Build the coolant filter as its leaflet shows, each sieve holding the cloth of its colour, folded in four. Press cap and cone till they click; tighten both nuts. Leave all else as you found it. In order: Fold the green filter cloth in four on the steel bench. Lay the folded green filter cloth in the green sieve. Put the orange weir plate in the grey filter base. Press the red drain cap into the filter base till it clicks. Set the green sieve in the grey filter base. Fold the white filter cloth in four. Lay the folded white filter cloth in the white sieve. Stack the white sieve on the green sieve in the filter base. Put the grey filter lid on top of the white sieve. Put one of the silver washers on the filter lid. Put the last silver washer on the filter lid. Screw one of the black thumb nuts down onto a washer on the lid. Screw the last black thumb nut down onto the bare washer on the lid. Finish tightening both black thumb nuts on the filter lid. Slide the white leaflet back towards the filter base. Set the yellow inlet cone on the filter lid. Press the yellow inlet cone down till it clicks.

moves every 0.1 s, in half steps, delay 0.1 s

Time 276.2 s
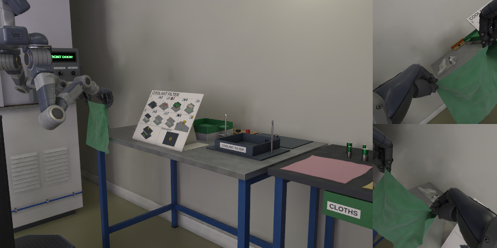C510 R384556738514590540547458578000t514551623i522555627m502552628r487547622l472549609e349557629 L348557776540590515423542452000t515447622i524443627m504453625r488453622l473451609e240529799

R534522531e507512535 L532522530
R533524533e518504528 L533522533
R534520531e529496522 L533520533
R532514530e533492520 L532516530
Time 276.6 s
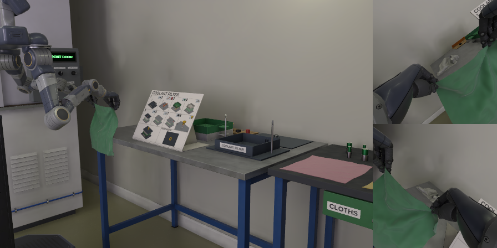C510 R391561745514590540547458578000t514551623i522555627m502552628r487547622l472549609e352558636 L356563783540590515423542452000t515447622i524443627m504453625r488453622l473451609e244529799

R531512529e533492520 L531512529
R531514529e532492521 L530512530
R531514529e532490521 L530512530
R531512529e532488521 L531514529
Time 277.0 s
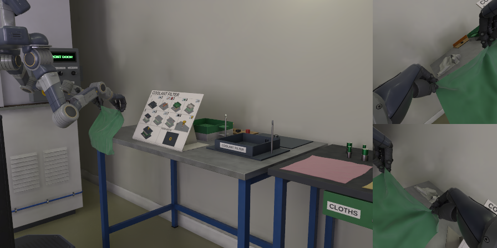C510 R399565752514591540547458578000t514551623i522555627m502552628r487547622l472549609e360556640 L363566790540590515423542452000t515447622i524443627m504453625r488453622l473451609e248529800

R531512529e530486523 L531514529
R530514530e529486522 L530512530
R528512526e526486522 L527512528
R525510523e523488519 L525510523
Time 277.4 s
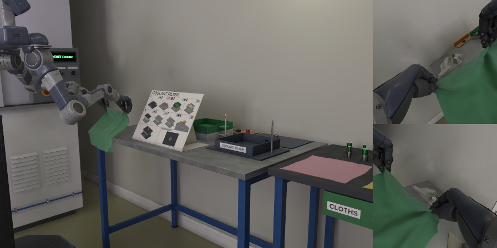C510 R406568759514590540547458578000t514551623i522555627m502552628r487547622l472549609e367553645 L370570797540590515423542452000t515447622i524443627m504453625r488453622l473451609e254528801

R523508522e522488521 L523508522
R523510522e522488521 L523508522
R523510522e522486521 L523510522
R523510522 L522510524
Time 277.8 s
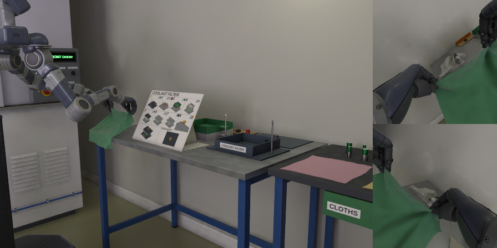C510 R412571765514590540547458577000t514551623i522555627m502552628r487547622l472549609e372550649 L376572803541590515423542452000t515447622i524443627m504453625r488453622l473451609e258527801

R523508522 L522508524
R520508520 L522508521
R512504510 L511504512
R503500503 L502500501
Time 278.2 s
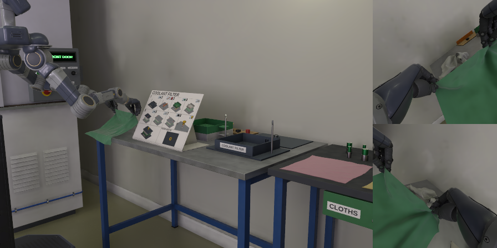C510 R417573770514590540547458577000t514551623i522555627m502552628r487547622l472549609e376547654 L382575808540590515423542452000t515447622i524443627m504453625r488453622l473451609e263526800

hold
hold
hold
hold
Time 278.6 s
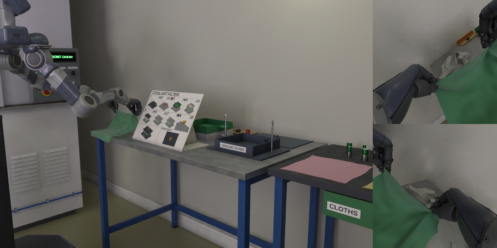C510 R418573770514590541547458577000t514551623i522555627m502552628r487547622l472549609e376547654 L382575808541590515423543452000t515447622i524443627m504453625r488453622l473451609e264526800

hold
hold
hold
hold
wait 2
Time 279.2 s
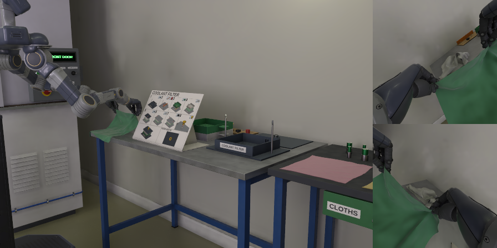C510 R418574771514590541547458577000t514551623i522555627m502552628r487547622l472549609e376547654 L382575808541590515423542452000t515447622i524443627m504453625r488453622l473451609e264526800

hold
R505502507 L500500500
R513504516 L502500501
R516504518 L503502503
R516502518 L502502504
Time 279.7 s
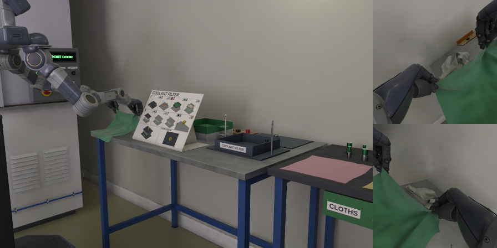C510 R420574773514590540547458577000t514551623i522555627m502552628r487547622l472549609e377546656 L383575809541590515423542452000t515447622i524443627m504453625r488453622l473451609e264526800

R516502516 L503500503
R513502516 L502498501
R508502509 L500498500
hold
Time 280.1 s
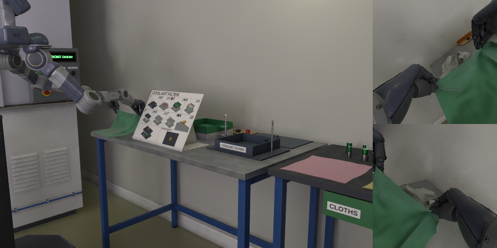C510 R424575777514590540547458577000t514551623i522555627m502552628r487547622l472549609e380543660 L383576809541590515423542452000t515447622i524443627m504453625r488453622l473451609e265526800

hold
hold
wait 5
R486490486 L488494490
R472482474 L480490480
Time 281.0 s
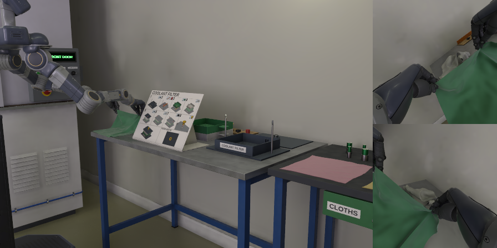C510 R423575777514590540547458577000t514551623i522555627m502552628r487547622l472549609e379544660 L383575809541590515423542452000t515447622i524443627m504453625r488453622l473451609e264527800

R467480467 L475490477
R467482467e485514472 L475492477e486498504
R468484470e486512473 L477492478e486496504
R468484470e482512475 L478492479
